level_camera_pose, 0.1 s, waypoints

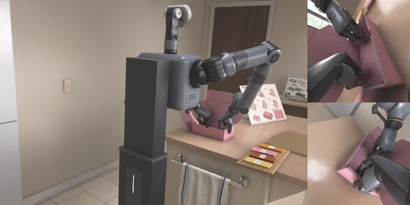R 466 506 1590, 27 96 4, -73 18 66, 19, tips 17 31 123, 25 67 124, 6 66 124, -13 40 64. L 350 512 1729, 9 90 43, -98 0 21, 0, tips 17 -37 123, 24 -52 125, 6 -51 125, -14 -43 56. Base. Camera 557, 1 22 98, 100 -5 0
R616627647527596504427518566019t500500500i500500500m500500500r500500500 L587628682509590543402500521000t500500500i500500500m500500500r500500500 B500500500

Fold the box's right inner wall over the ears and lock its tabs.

R617627647527596509426515566000t505538482i499483494m500483493r500501498 L587629683509590542402499521000t503487496i500506498m500506498 B500500501
